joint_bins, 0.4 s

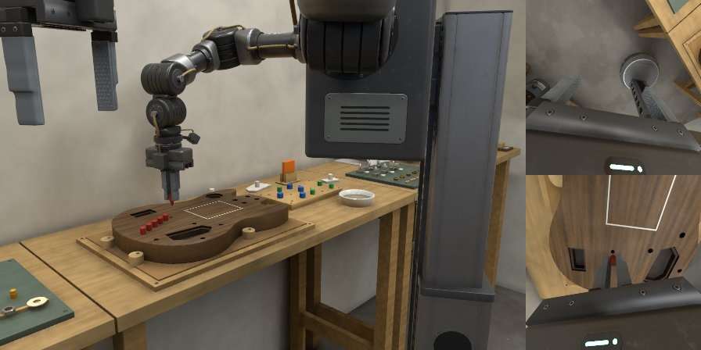R joints 91 21 -109 97 -72 -1 88, 517 -160 119, 0 0 -100, -98 21 0, 11. L joints 3 132 5 131 -65 36 140, 322 461 403, 0 0 -100, 0 -100 0, 110. Torso joints 835. Base. Camera 33 863 443, 23 -94 -24, -97 -23 -1

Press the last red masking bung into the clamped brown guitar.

126 125 128 124 129 128 127 1 128 128 128 127 128 128 127 255 128 128 128 128
